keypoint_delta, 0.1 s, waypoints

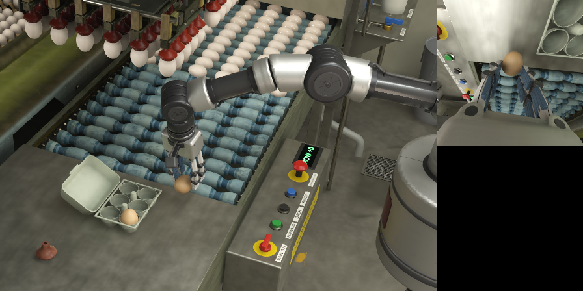R 6 1098 1426, 13 96 24, -88 0 48, 43. Camera 1177, 4 58 82, 100 -8 0

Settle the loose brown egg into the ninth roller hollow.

R500492500496501503504501498
